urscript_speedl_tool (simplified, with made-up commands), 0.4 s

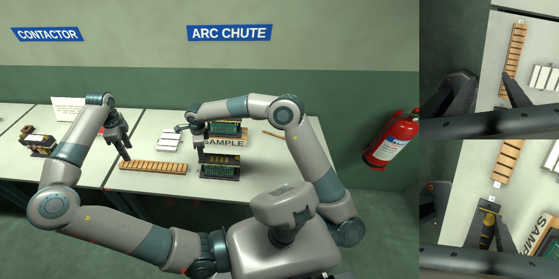R -85 775 624, 0 100 0, -7 0 100, 24. L -382 646 548, 0 100 0, -17 0 98, 60. Base. Camera 923, -4 73 68, 100 6 0

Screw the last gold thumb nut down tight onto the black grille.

right: speedl(in_tool([0.000, 0.000, 0.000, -0.02, 0.00, -0.02]), a=5)
right: rq_move(184)
left: speedl(in_tool([0.000, 0.000, 0.000, 0.00, 0.00, 0.00]), a=5)
left: rq_move(136)
set_base([0.000, 0.000, 0.000])
